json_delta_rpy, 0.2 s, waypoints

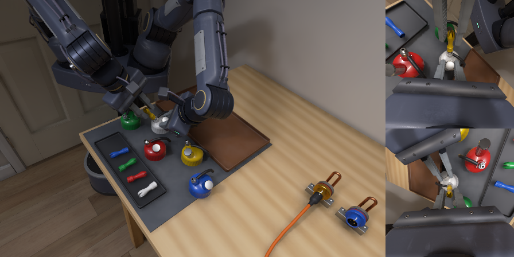R 458 199 83, -22 46 -86, 74 -50 -45, 22. L 460 254 50, -47 -51 -72, -88 31 36, 21. Camera 986 299 545, -71 5 -70, -1 100 8

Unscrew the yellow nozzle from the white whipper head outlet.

{"right": {"position": {"x": -0.5, "y": 0.3, "z": 0.0}, "rotation": {"roll": -0.2, "pitch": 0.2, "yaw": 0.1}}, "left": {"position": {"x": 0.0, "y": 0.0, "z": -0.1}, "grip": 0.00}}
